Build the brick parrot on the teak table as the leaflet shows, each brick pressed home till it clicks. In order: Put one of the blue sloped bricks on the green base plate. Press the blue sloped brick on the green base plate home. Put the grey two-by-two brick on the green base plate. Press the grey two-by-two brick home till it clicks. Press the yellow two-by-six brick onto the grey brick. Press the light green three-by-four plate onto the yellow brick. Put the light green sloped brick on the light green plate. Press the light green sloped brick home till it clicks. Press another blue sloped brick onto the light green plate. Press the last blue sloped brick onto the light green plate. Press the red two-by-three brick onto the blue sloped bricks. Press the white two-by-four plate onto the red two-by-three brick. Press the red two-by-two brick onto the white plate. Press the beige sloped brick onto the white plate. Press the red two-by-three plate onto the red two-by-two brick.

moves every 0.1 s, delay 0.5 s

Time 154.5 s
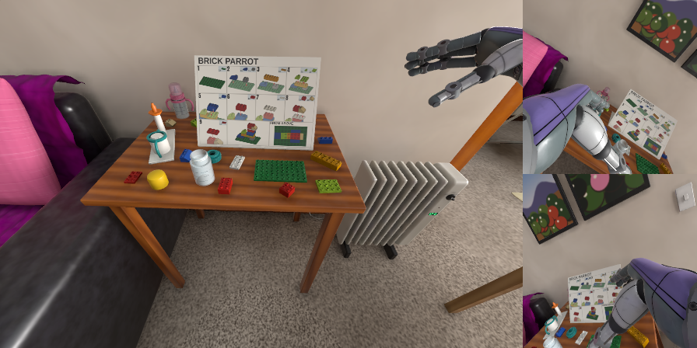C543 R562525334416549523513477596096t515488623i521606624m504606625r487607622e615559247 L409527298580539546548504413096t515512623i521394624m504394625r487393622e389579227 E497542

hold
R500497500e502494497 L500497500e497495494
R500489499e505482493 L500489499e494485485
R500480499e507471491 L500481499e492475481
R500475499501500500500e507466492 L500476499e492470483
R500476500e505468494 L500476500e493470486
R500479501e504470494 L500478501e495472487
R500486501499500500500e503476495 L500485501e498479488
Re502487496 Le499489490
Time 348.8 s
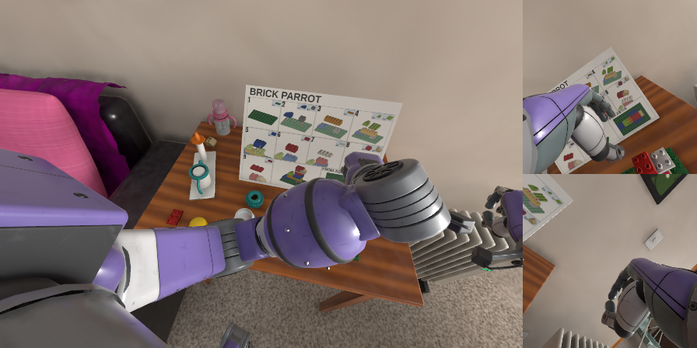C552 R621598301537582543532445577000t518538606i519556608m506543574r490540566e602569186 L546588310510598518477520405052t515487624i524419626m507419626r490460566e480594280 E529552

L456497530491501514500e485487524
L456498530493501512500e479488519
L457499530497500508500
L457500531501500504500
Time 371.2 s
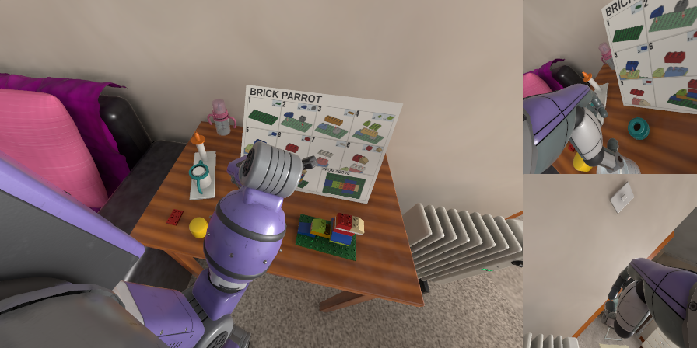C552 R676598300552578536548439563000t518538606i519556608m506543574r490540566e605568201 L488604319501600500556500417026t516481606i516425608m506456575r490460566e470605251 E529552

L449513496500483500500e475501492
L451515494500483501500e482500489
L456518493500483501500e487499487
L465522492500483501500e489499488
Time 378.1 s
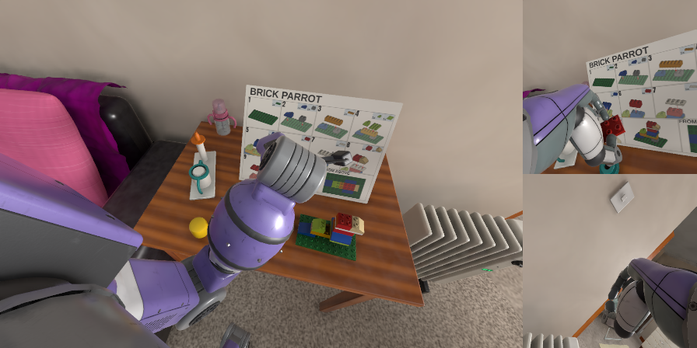C552 R676598300552578536548439563000t518538606i519556608m506543574r490540566e605568201 L512590327519595524531518407016t517475607i518433608m506455563r490457556e466604265 E529552

L533515470492516506500e511492515
L525520475493516507500e505495509
L517523483493516506500e500499502
L508522492495510503500e495502498
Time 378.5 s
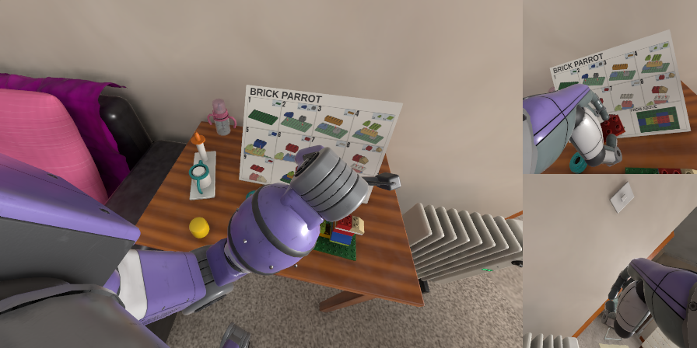C552 R676598300552578536548439563000t518538606i519556608m506543574r490540566e605568201 L533592316525596512508510401016t517475607i518433608m506455563r490457556e471601270 E529552

L502519497497505502500
L499512499
hold
hold
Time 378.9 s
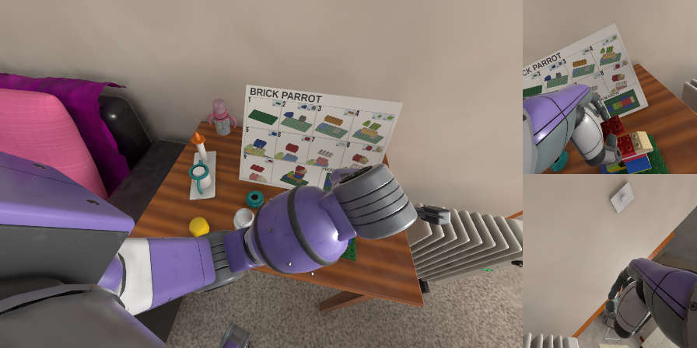C552 R677598300552578536548439563000t518538606i519556608m506543574r490540566e605568201 L547599303517599497484500401016t517475607i518433608m506455563r490457556e475598276 E529552

hold
L501503501503500497500t500496499i501507497
L503506500506500496500t500492497i501510495m500500501
L502507499504500497500t501491497i502511495
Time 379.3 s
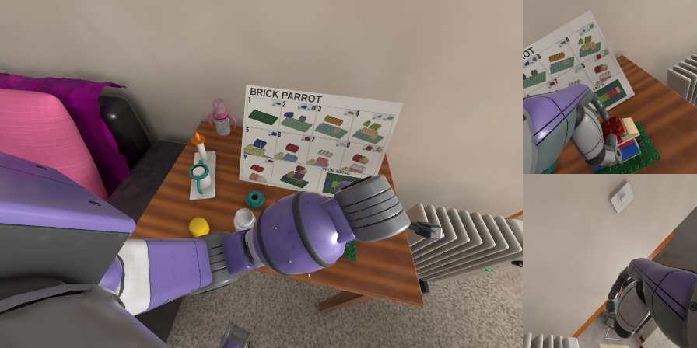C552 R677598300552578536548439563000t518538606i519556608m506543574r490540566e605568201 L549606301512599491475494403016t517475607i518433608m506455563r490457556e473599275 E529552

L501505500t501489496i502512495
L501503501m500500499r500499500
L500502501
L499502501
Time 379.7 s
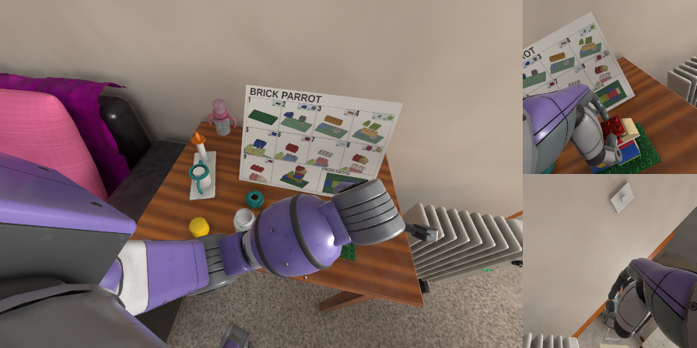C552 R676598300552578536548439563000t518538606i519556608m506543574r490540566e605568201 L549608301516599495474499403016t517475607i517433608m506455563r490457556e471600274 E529552

L498502501
L498502500
L499502499
L500502498
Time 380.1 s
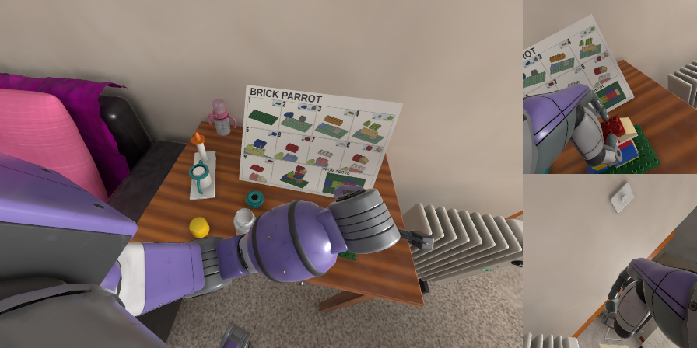C552 R677598300552578536548439563000t518538606i519556608m506543574r490540566e605568201 L550609301517598496474501403016t517475607i517433608m506455563r490457556e470600274 E529552

L501502498
hold
L502502500
L501504500
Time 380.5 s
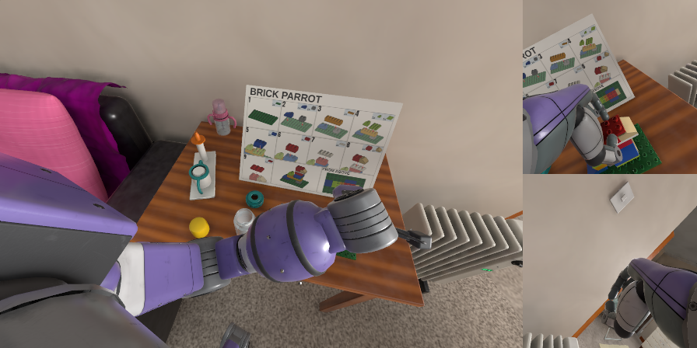C552 R677598300552578536548439563000t518538606i519556608m506543574r490540566e605568201 L549609301517598496474501403016t517475607i517433608m506455562r490457556e470601273 E529552

L500506500
L499509500
L499512500
L499511500
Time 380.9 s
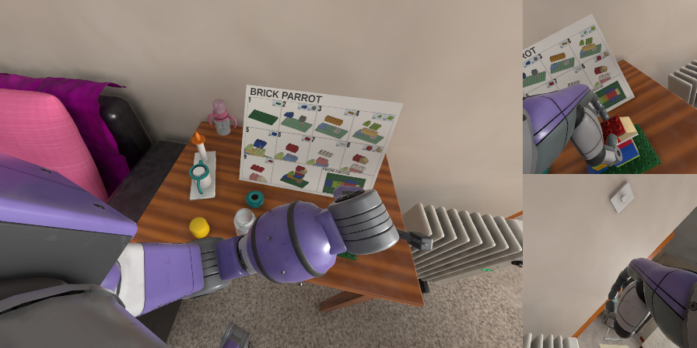C552 R677598300552578536548439563000t518538606i519556608m506543574r490540566e605568201 L549609301517598496474501403016t517475607i517433608m506455562r490457556e470601273 E529552

hold
L500502500t499490497
L500498500
L500498500
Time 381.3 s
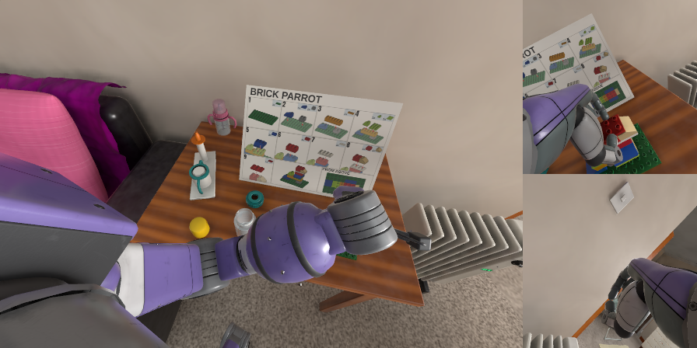C552 R677598300552578536548439563000t518538606i519556608m506543574r490540566e605568201 L550610301518598497474501403016t518475606i517433608m506455562r490457556e470601273 E529552

hold
hold
hold
L500499500t500492497i502508497
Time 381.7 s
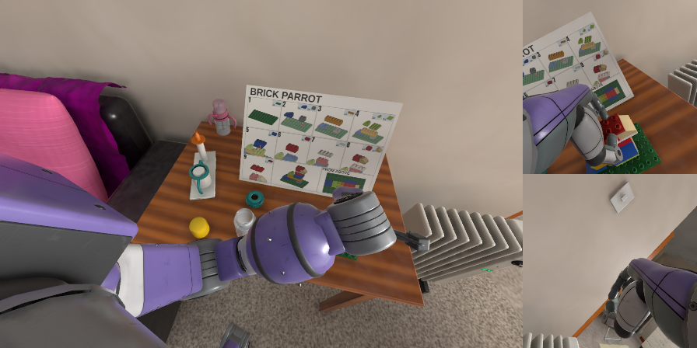C552 R676598300552578536548439563000t518538606i519556608m506543574r490540566e605568201 L549610301517598496475501403015t518475607i518434607m506455562r490457556e469601273 E529552

L500498500501500501500t500497499i501503499
L501498500502500505500t500501500i500499500
L501497500502500509500t500502500
L500491500502500511500t500503500i499498500e517491511
L498486499502500510500t500503500i500498500e517489516
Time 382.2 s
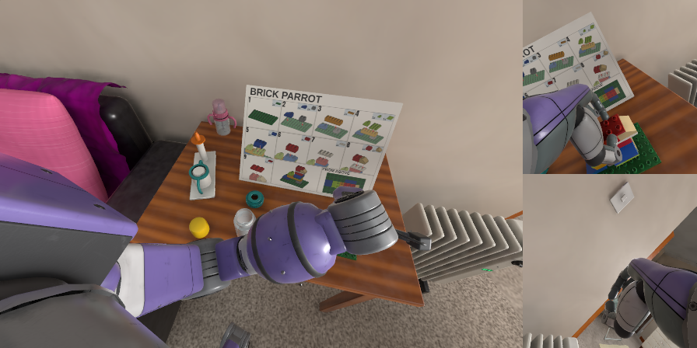C552 R677598300552578536548439563000t518538606i519556608m506543574r490540566e605568201 L549610301517599496475500403015t517475607i518434607m506455562r490457556e470601273 E529552

L498490499502500507500i500496500m500501504r500502504e510492512
Lt500500499i500497500m500502507r500503506
Li499498500m500501508r500503507
Lm500500506r500501505
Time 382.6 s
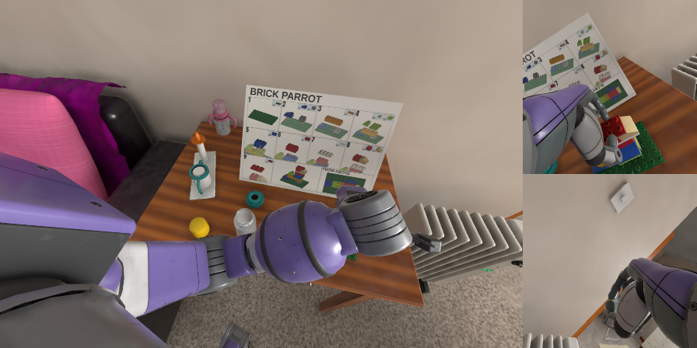C552 R677598300552578536548439563000t518538606i519556608m506543574r490540566e605568201 L549609301508600498475500403017t517476607i518433607m506455562r490457556e473599274 E529552

Lt500497500i500503500m500500505r500500504
L500502500t500495500i500505500r500500503
L500503500m500500502
L500503501i500505500
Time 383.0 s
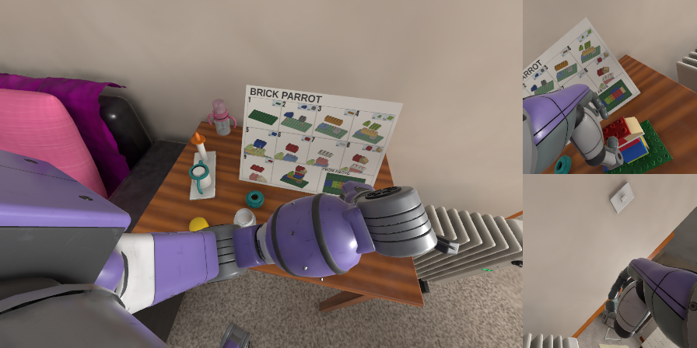C552 R677598300552578536548439563000t518538606i519556608m506543574r490540566e605568201 L548605301500600501475501403020t517478607i517429608m506457569r490460562e478596278 E529552

L500502501t500498500i500505500
L500502500t500498500i500505500
L500502500t501497500i501505500
L500502500t501497500i501505500
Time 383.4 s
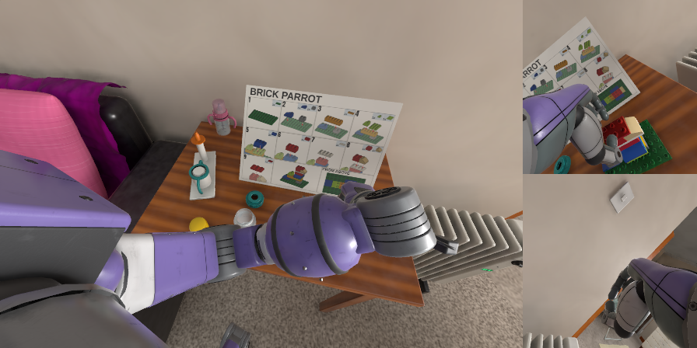C552 R677598300552578536548439563000t518538606i519556608m506543574r490540566e605568201 L548606301500600500475500403015t517475607i517432608m506457574r490460566e477596278 E529552

L500502500t500497500i500505500
L500503500t500496500i500503500
L500506500
L500509499t500496500
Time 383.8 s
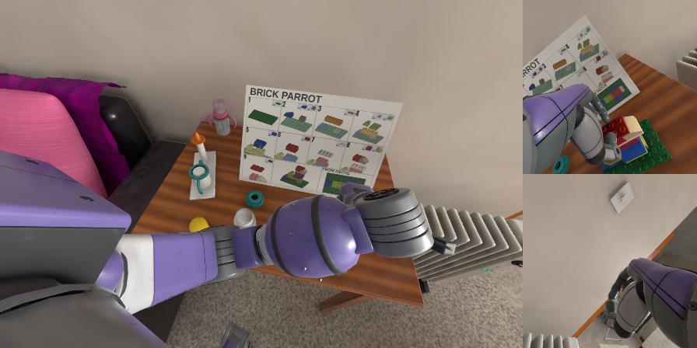C552 R677598300552578536548439563000t518538606i519556608m506543574r490540566e605568201 L548607301500600500475500403008t517471607i518439608m507457574r490460566e477597278 E529552

L499512499t500497500
L499514499t500497500
L499515500t500499500i500502500r500500499
L499515500t501492497i501509497m500500497r500500497
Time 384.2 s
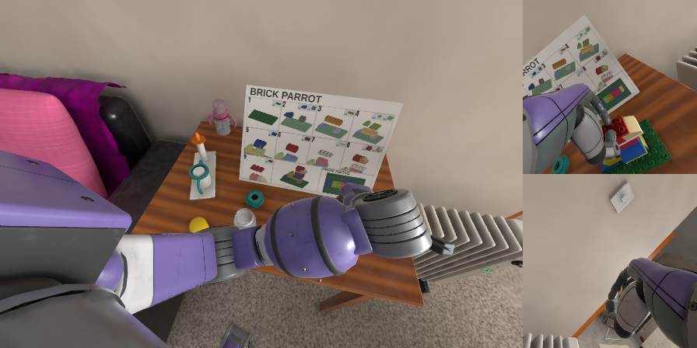C552 R677598300552578536548439563000t518538606i519556608m506543574r490540566e605568201 L549607301500600501475501403002t518467607i519444606m507457574r490460566e477597278 E529552

L499513499t502487493i502514493
L498504499i502513495m500500497r500500497
L498495498t502491496i502510497m500500497r500500497
L500486498t502491496i501509497m500500497
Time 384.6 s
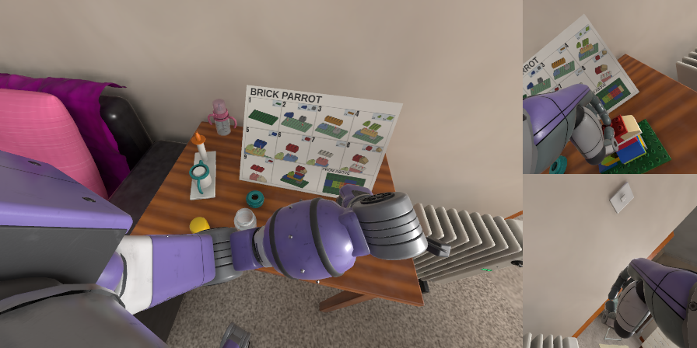C552 R677598300552578536548439563000t518538606i519556608m506543574r490540566e605568202 L549609301501600501475502403000t517463604i519444605m507457574r490460566e476597278 E529552

L501478499t500503503i499495503m500500504r500500504e513498492
L501479500m500501504e516501480
L500487500i499495503e512503480
L500496500500500500500t500502501m500499502e505502490
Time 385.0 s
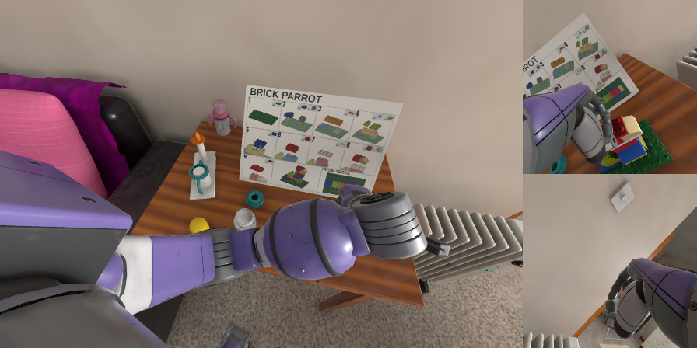C552 R676598300552578536548439563000t518538606i519556608m506543574r490540566e605568201 L548609301500600501475501403000t518459603i520448604m507457571r490460563e476597277 E529552

hold
L500500500
L500496500t500504500i499496500e504500494
L500485500t500510501i499490500e515499480
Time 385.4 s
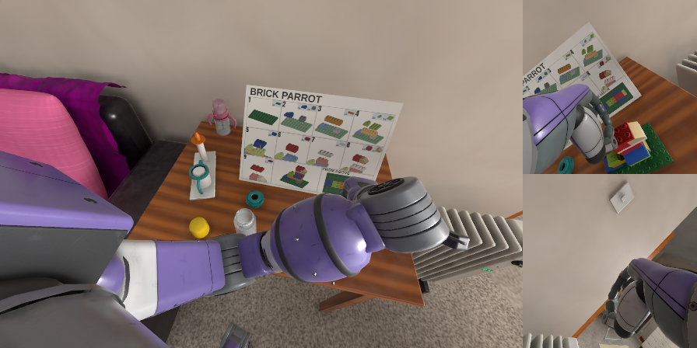C552 R676598300552578536548439563000t518538606i519556608m506543574r490540566e605568201 L549601301500600500475500403000t518462606i519444607m507457573r490460566e482597272 E529552

L498474502502501498500t499515500i498485499e518498478
L493465506505502492500t499517502i498483500e505498497
L485463514509503487500t497516505i497483506e486501520
L475467526511503485500t497515512i498483515e467502538
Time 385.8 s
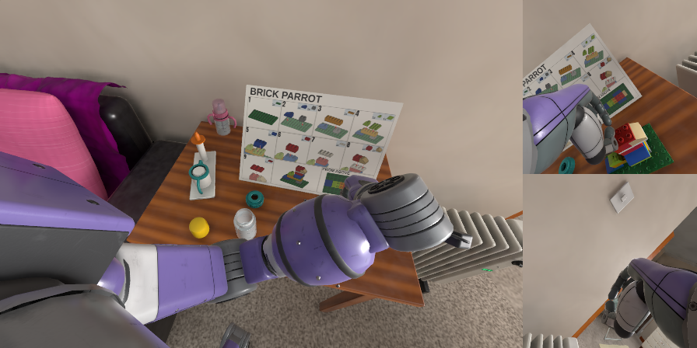C552 R677597300552578536548439563000t518538606i519556608m506543574r490540566e605567201 L549600301500600500474500403000t518463606i519444608m507456574r490460566e482597271 E529552

L468475533512503486500t499514515i499487515e453503541
L465481537514503488500e446505529
L466484538514503491500e447502522
L467485538511503498500e456495525
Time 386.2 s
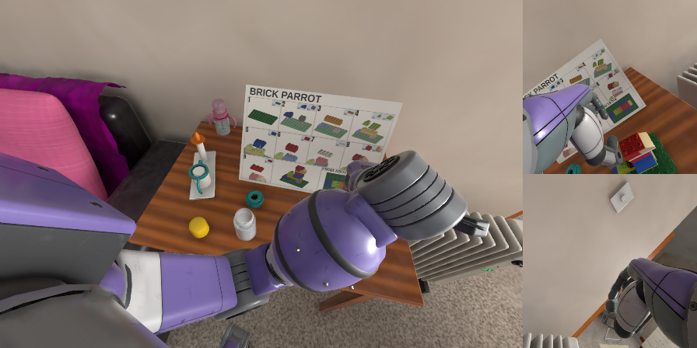C552 R676597300552578536548439563000t518538606i519556608m506543574r490540566e605568201 L547588303509600505473507404023t517479608i516426608m507456574r490460566e487597266 E529552

L467485539508502503500e464490525
L466486541508501504500e466489520
L466486541509501503500e463490514
L466486539511502502500e459490509
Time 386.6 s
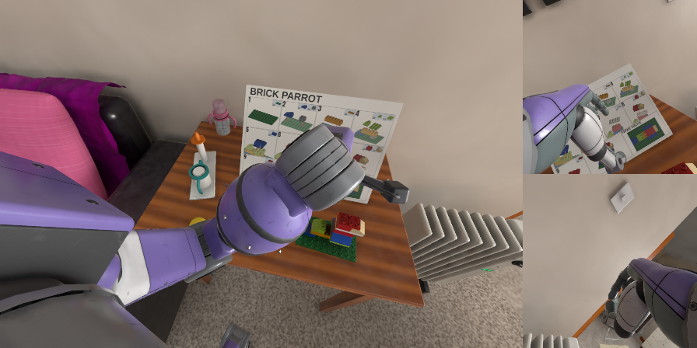C552 R676598300552578536548439563000t518538606i519556608m506543574r490540566e605567201 L534577318528593523472531409047t515496623i515410624m507456574r490460566e469598280 E529552

L465485539512502502500e457489506
L466486540511501503500e460488506
L468486539509501503500
L468486539507501505500
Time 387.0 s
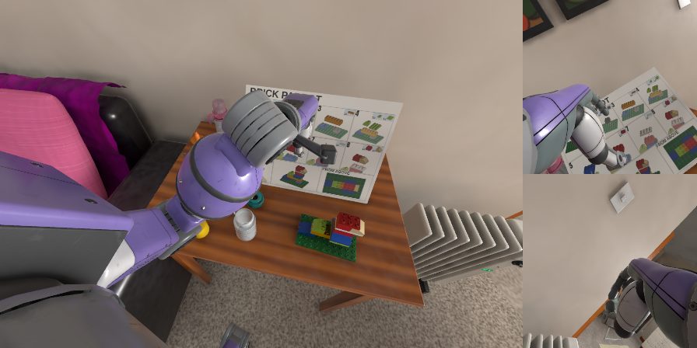C552 R676597300552578536548439563000t518538606i519556608m506543574r490540566e605567201 L520571335526590534468542415047t515496624i515410624m507456574r490460566e452595290 E529552

L470486535505501506500
L475487530504501505500
L479489526503502505500
L484492520502502505500
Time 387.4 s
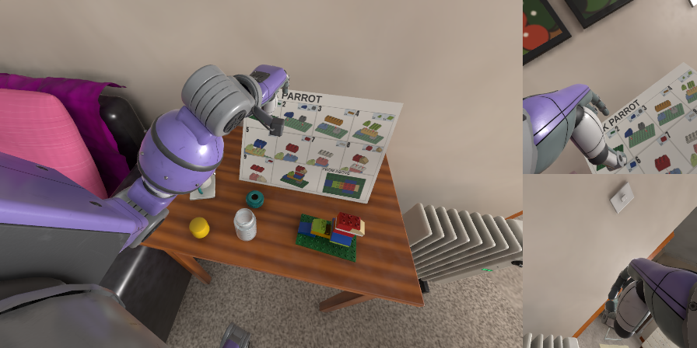C552 R676598300552578536548439563000t518538606i519556608m506543574r490540566e605568201 L505564353524585548464553424047t515496624i515410624m507456574r490460566e435590294 E529552

L489495513502501503500
L495497506501501501500
hold
L500500500
